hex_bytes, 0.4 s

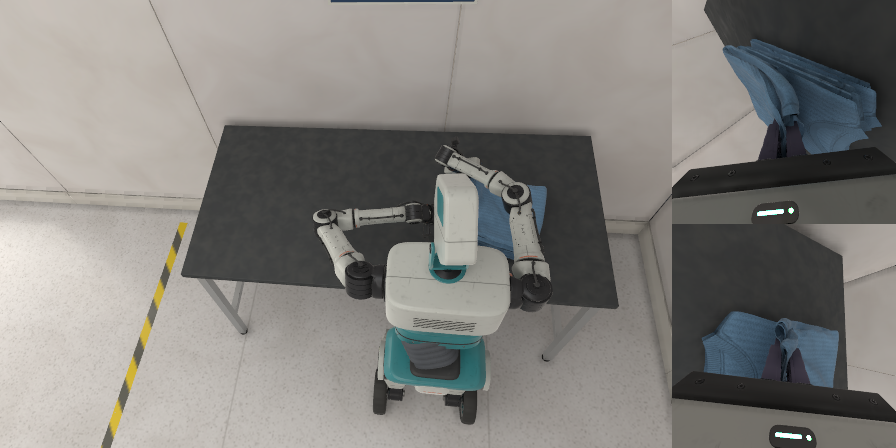R 405 1638 1142, 61 78 14, 77 -55 -33, 8. L 334 1641 984, 82 53 24, -58 78 25, 8. Base. Camera 2553, -8 86 51, 100 9 0

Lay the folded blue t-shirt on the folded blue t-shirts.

7DF7258677D28067F3F688188EB81D8258027E7FFF800800800
